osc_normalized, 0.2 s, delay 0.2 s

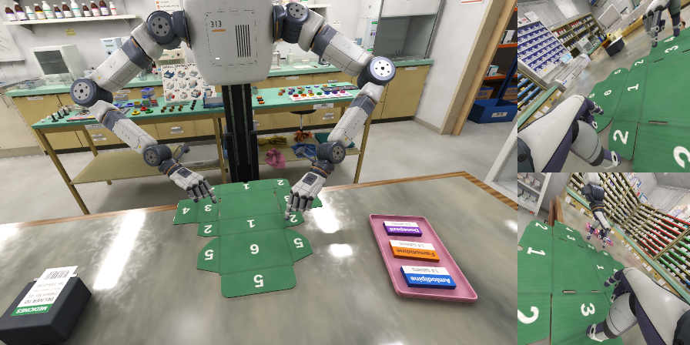R 358 -158 46, 16 25 -95, 56 77 30, 54, tips 15 0 124, 15 94 126, 7 43 74, -10 40 66, -21 39 60. L 471 147 42, 15 -21 -97, -61 75 -26, 54, tips 15 0 124, 15 -94 127, 6 -44 75, -10 -40 66, -21 -39 60. Base. Camera 1041 -15 569, -84 7 -53, 12 99 -5

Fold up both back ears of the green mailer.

[0.128, -0.013, -0.026, -0.035, 0.053, 0.010, -0.02, 0.001, -0.008, -0.017, 0.000, 0.009, -0.010, 0.000, 0.006, 0.007, 0.000, 0.000, 0.000, -0.006, 0.000, 0.006, 0.000, 0.020, -0.024, 0.019, 0.044, -0.017, 0.02, 0.000, -0.025, -0.012, 0.000, 0.066, -0.002, 0.000, 0.000, 0.000, 0.000, 0.000, 0.000, 0.000, 0.000, 0.000, 0.000, 0.000, 0.000]
